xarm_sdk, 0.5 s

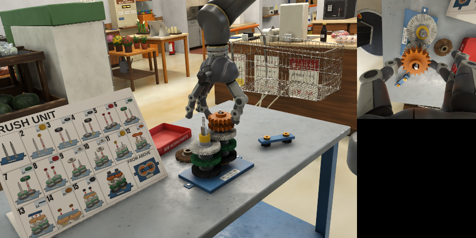R 495 255 979, 0 0 -100, 93 38 0, 69, tips 0 -50 176, 30 94 176, 0 43 178, -30 98 175. Base. Camera -225 771 1306, 83 -43 -35, -49 -87 -9
arm.set_servo_cartesian([495.5, 255.0, 978.5, 179.9, 0.0, 112.2])
arm.set_gripper_position(385)
arm.move_thumb(0.0, -49.7, 175.7)
arm.move_index(30.3, 94.2, 176.3)
arm.move_middle(0.0, 42.6, 177.5)
arm.move_ring(-30.3, 98.3, 175.0)
base.move(0.0, 0.0, 0.0)

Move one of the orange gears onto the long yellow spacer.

arm.set_servo_cartesian([494.3, 258.1, 1011.6, 180.0, 0.0, 111.7])
arm.set_gripper_position(301)
arm.move_thumb(0.0, -35.2, 173.9)
arm.move_index(30.3, 94.1, 176.4)
arm.move_middle(0.0, 18.0, 172.6)
arm.move_ring(-30.3, 94.4, 176.2)
base.move(0.2, 0.0, 0.0)
